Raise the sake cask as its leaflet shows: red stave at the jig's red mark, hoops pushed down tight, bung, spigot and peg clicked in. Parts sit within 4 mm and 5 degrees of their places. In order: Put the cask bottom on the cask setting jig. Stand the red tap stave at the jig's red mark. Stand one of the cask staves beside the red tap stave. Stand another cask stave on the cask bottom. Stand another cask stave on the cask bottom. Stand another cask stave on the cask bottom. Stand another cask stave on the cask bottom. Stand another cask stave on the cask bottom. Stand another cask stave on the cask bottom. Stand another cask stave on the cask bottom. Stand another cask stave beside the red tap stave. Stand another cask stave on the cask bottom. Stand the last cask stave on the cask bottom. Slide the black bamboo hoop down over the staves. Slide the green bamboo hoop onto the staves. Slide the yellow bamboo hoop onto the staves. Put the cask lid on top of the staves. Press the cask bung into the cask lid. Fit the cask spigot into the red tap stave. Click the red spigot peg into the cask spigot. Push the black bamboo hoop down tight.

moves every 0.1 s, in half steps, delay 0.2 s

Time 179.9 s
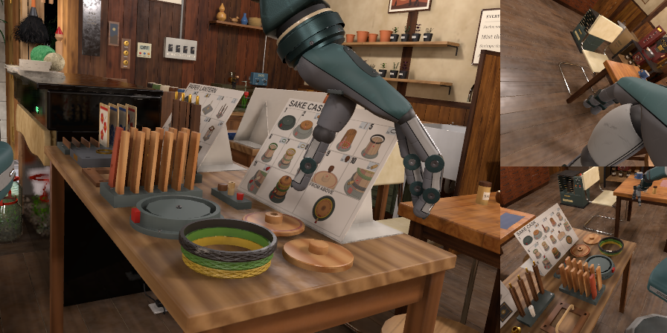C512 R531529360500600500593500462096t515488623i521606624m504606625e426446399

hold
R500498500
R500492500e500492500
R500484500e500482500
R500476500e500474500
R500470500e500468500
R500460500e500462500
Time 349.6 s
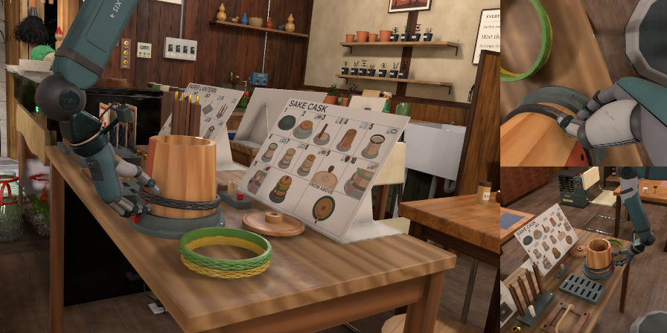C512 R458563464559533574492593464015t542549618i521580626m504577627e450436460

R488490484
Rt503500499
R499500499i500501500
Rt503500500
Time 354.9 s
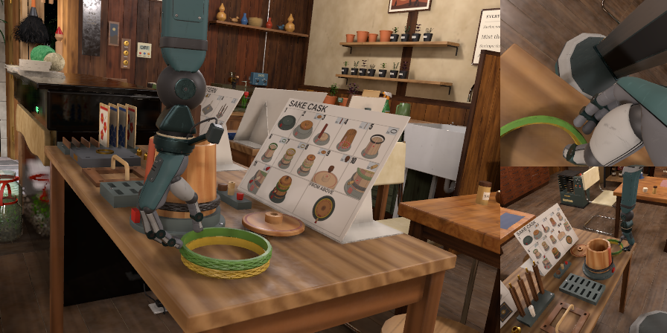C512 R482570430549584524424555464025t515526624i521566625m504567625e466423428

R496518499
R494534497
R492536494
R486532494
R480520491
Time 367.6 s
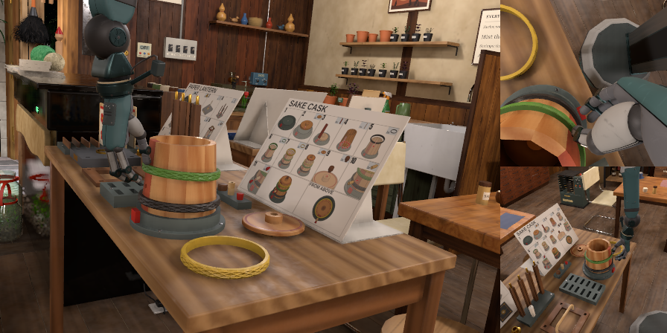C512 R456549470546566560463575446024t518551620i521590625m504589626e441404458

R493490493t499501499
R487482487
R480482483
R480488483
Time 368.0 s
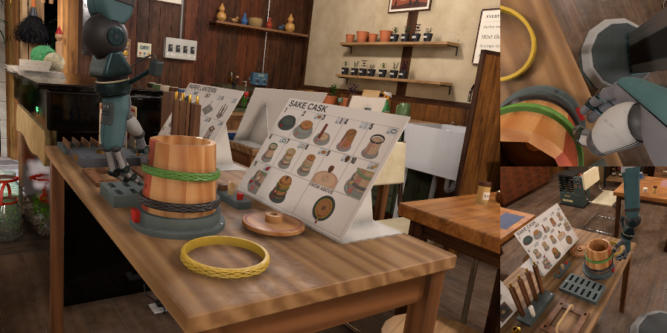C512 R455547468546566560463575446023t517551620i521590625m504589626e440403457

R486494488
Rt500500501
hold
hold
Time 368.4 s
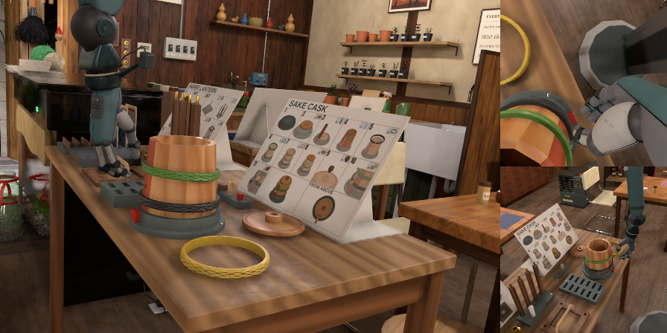C512 R452546466546565560463576446023t517551620i521590625m504589626e440402457

R501484496499500501500t499483504i500494500m500494500
R503472489499502501500t498476504i500488500m500488500
R508486462496508504500i500488500m500488499
R517510437491516508500t499488501i500488500m500487500
R531538426490522510500i500488500m500488500
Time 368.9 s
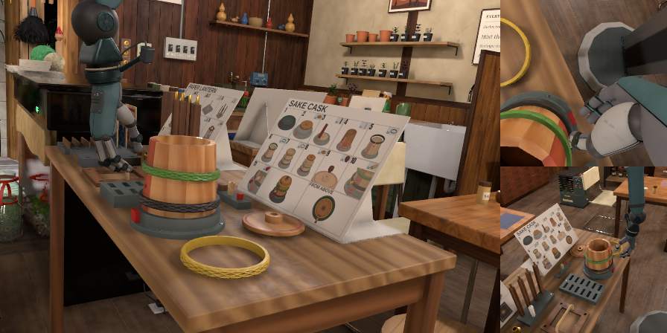C512 R452543465546566559463575445030t516539623i521585626m504583626e439398455

R546556424491526511500t500501500i500499500m499500500
R563560430491528514500t501510498i500496499m500499499
R576558438491530514500t500502499m500498499
R582554440493532515500t501508498i500490499m500492499
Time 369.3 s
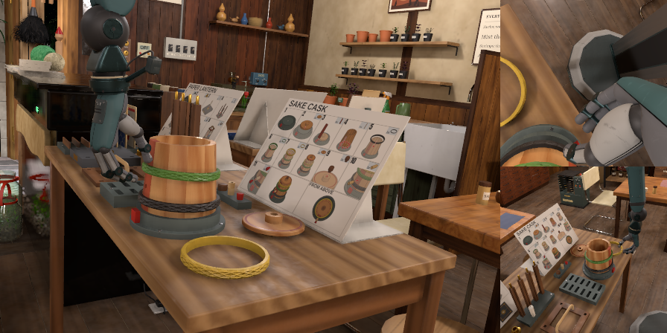C512 R458550450549573547449568447028t515527624i521571626m504570626e450404447

R579554443493532515500t501514495i500486497m500491498
R563556450496526513500t502518494i500486497m500492498
R544558460497520508500t499490502i500503501m500502501
R524548476497514506500
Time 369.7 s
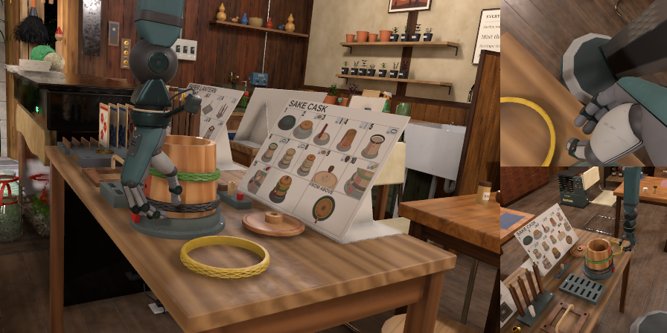C512 R475563436550581531431559457012t516537622i521564624m504565624e462415433

R510536490
R503520500
R499506501
hold
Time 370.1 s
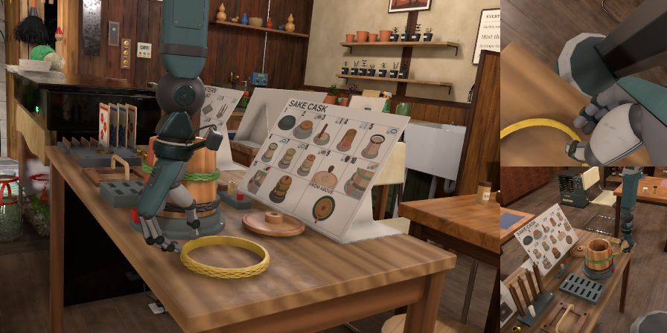C512 R482573430548584524424554464022t515530624i521566625m504567625e467426428

Rt500499500
hold
R501500501497500508500
R501504501494500517500
R503508500491500528500
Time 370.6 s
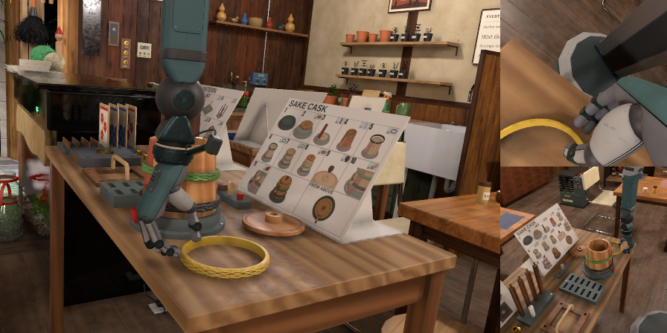C512 R482574430549584525424554464024t515527624i521566625m504567625e467427428

R504510501488500537500
R503518500490500535500
R496526499491500528500
R480520491496500515500
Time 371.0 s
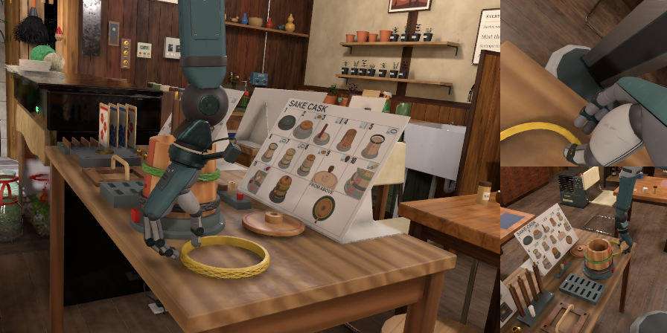C512 R482576430531593519415536461025t515527624i521566625m504567625e467431428

R463508485
R455500482500502500500
R454500481i500503501
R456502481500502500500
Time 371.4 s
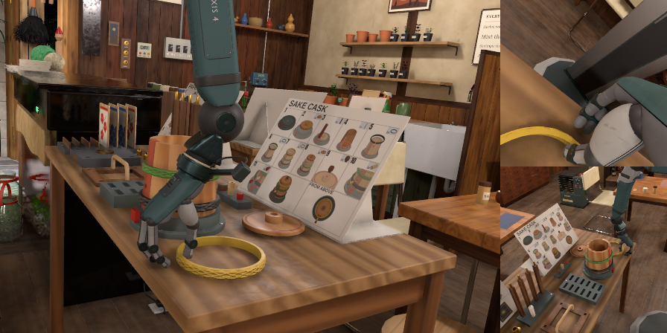C512 R476580428518597515411523460024t515527624i521565625m504567625e468436428

R456500481
R462500484
R469500488500502500500
R482500493i500499500
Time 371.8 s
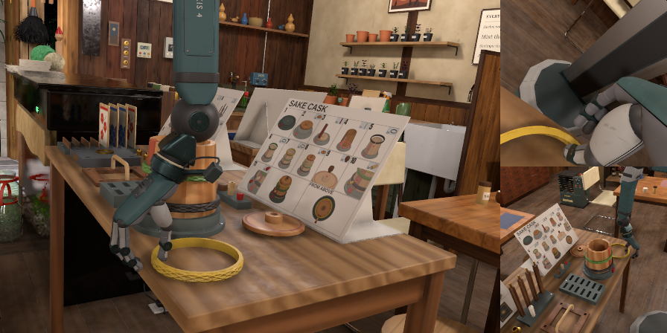C512 R467580424519597515411523461026t515527624i521567625m504567625e468435427

hold
R499502499502500493500
R500504500504500485500
R500506500506500477500
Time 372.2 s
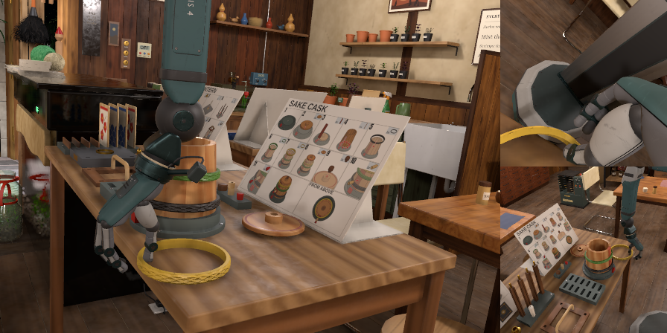C512 R463580422519597515410523462025t515527624i521567626m504567625e468434426

R499506499507500473500
R500506497509500472500
R500508497509500472500
R503508500507500473500
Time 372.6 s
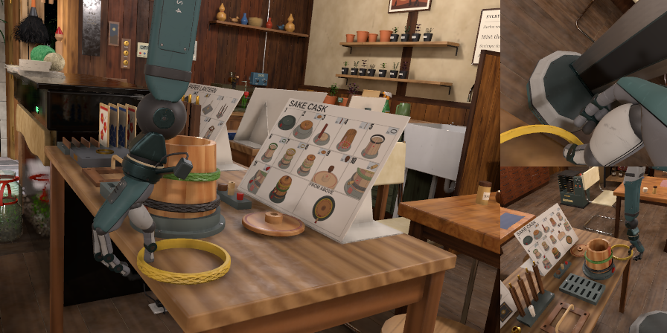C512 R464581422534592519415539463025t515527624i521566625m504567625e468433426

R508504503507500476500
R514502506506500483500
R518502507503500492500
R511502506501500496500
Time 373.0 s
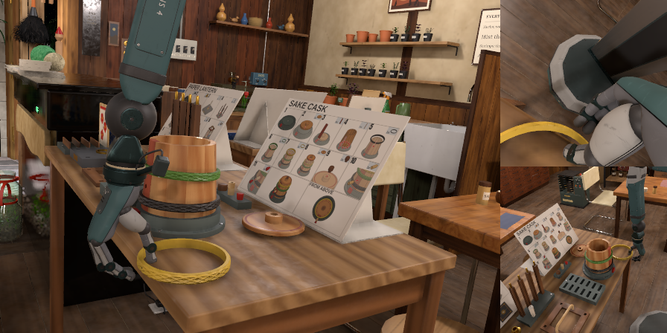C512 R465582423551582524425557466025t515527624i521566625m504567625e468435426

R504500501
R499498499503500492500
R496496499506500483500
R492496497507500476500
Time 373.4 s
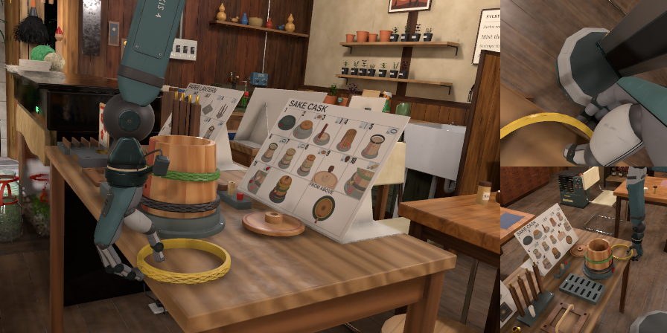C512 R468582424555580525427560467025t515527624i521566625m504567625e468435426

R490494498508500470500
R490494498509500469500
R492494497510500468500
R490496498510500462500
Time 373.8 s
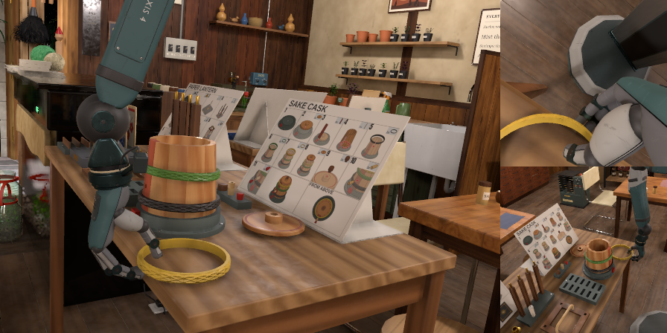C512 R467581424567568529439573470025t515527624i521566626m504567625e468438427

R489498497512498458500
R487498498512498458500
R490496498513500459500
R490498498510500468500
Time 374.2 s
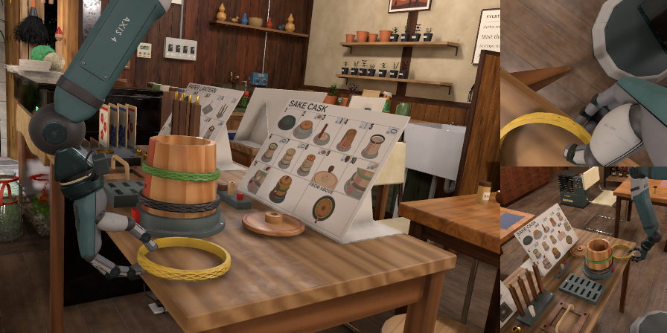C512 R466579423583545533461589476025t515527624i521566626m504567625e468450427

R493500498506500477500
R497500500504500487500
hold
hold
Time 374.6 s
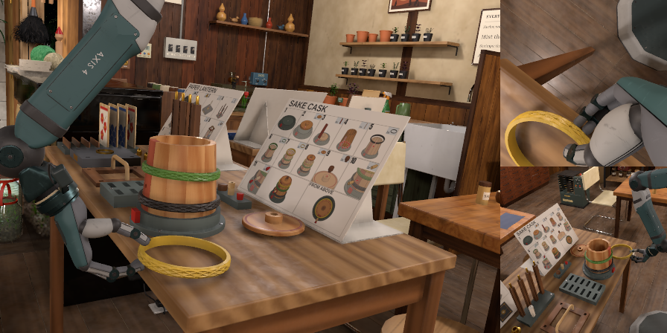C512 R464577423591522536484597483025t515527624i521566626m504567625e466463426

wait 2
Rt501507500
Rt502514499
Rt502515498
Rt502516497
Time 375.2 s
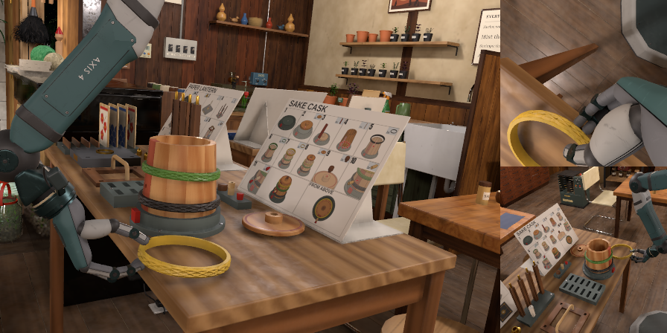C512 R464577423591520536486598484022t515530624i521566626m504567625e465465426

Rt502516495
Rt502518494
Rt502520492
Rt501521491
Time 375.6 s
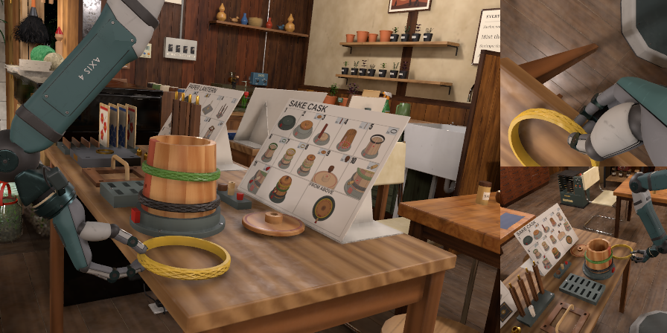C512 R464577423591520536485598484012t517543623i521570626m504569626e465465426

Rt501521490
Rt500520490
hold
hold
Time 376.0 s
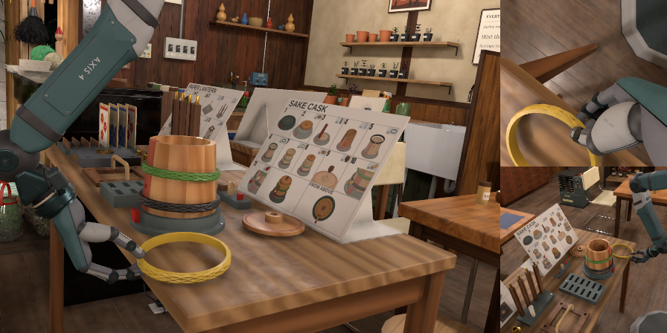C512 R464577423591520536485598483010t518549621i521575627m504573627e465464426

R500480500
R500458500
R504430501499498499500
R507408504
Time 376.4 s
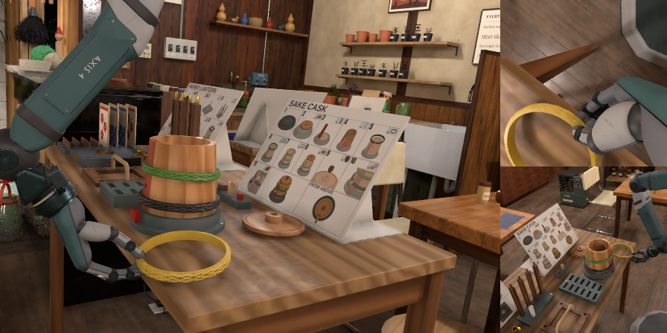C512 R464576423591520536485598483009t518551621i521577627m504574627e466463426

R514390512499496499500
R522382520497492500500
R531382534496488499500
R533390549497484500500
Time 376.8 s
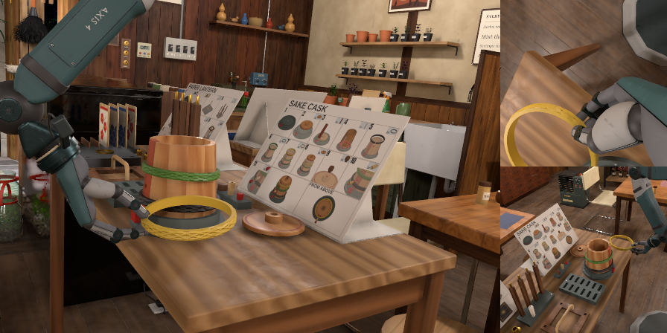C512 R466557425590520538486597482009t518551621i521577627m504574627e468445428

R529408573499480501500
R517428592499476504500
R494448606498470507500
R471466611494466508500
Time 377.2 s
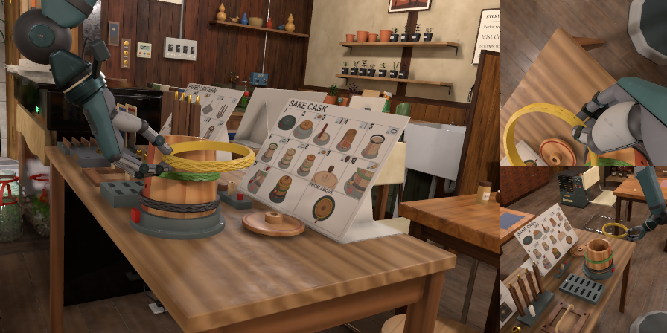C512 R472534435585522547487597478009t518551621i521577627m504574627e461413433

R459476604493464507500
R455484591491466506500
R464500563493474504500
R475512538496482501500
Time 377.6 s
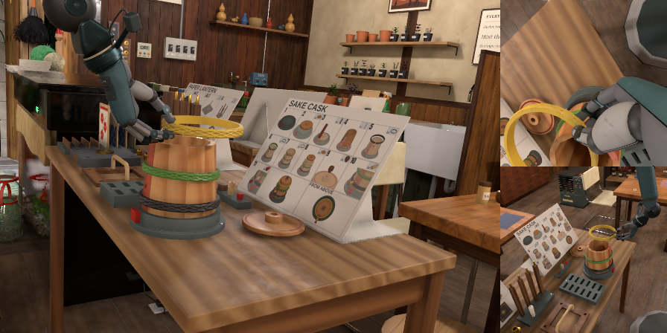C512 R467525458570529565487595471009t518551621i521577627m504574627e445396445

R487510518
hold
hold
hold
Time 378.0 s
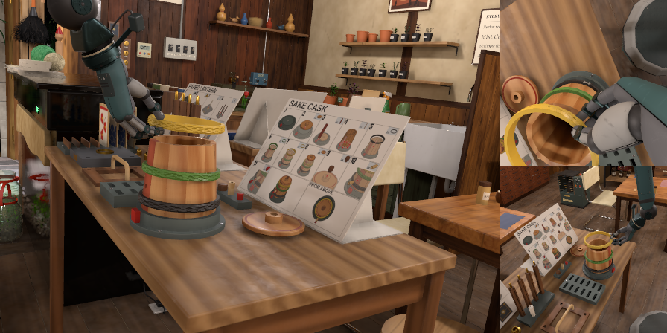C512 R461526468560533573490594466009t518551621i521577627m504574627e440395451

hold
hold
R500512500494494500500
R500526500490492501500
R499530499494494500500
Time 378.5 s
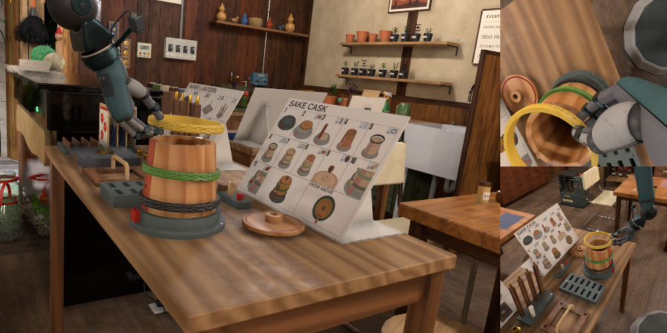C512 R461526468560533573490594466009t518551621i521577627m504574627e440395451

R497528497500498497500
R497526497504500496500
R497524497504502496500t497500499
R499524499506502497500t497500498
